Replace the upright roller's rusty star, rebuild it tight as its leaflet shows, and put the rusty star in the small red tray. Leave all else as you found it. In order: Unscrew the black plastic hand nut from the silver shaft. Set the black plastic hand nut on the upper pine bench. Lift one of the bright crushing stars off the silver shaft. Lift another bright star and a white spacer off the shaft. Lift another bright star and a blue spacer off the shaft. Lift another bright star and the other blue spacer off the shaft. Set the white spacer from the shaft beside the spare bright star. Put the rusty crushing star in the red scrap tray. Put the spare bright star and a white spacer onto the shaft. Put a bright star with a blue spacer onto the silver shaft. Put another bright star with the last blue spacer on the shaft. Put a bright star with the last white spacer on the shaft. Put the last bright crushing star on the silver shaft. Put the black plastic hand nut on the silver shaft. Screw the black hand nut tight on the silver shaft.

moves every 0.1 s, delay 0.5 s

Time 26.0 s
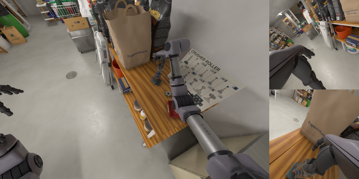C556 R549621388500600500444500583037t519509625i523578625m505544574r489540566l473538559e567611299 L364594289500600500538500408096t515512623i526395624m505394625r484394622l460398603e402610227

R484499511501501500500t502510500
R481499503t505510500
R481499497500501500500t507508500
R484501489500502500500t508503500
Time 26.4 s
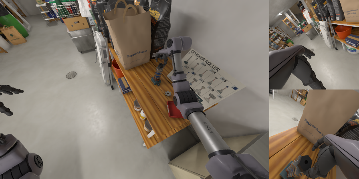C556 R551621395500600499445501583039t510506624i523578625m505544574r489540566l473538559e565603302 L364595289500600500538500408096t515512623i526395624m505394625r484394622l460398603e402610227

R490502485500502500500t507498500
R498502482t505495501
R505501482500502500500t502493501
R511500486t500494501
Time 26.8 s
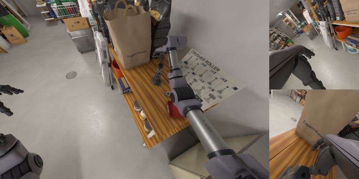C556 R544620397500600500445500584026t511520624i523578625m505544574r489540566l473538559e560601303 L364595289500600500538500408096t515512623i526395624m505394625r484394622l460398603e402610227

R516501490499501500500t497492501
R519501497499501500500t496492501
R520500503t494493500
R517500510500501500500t493497500
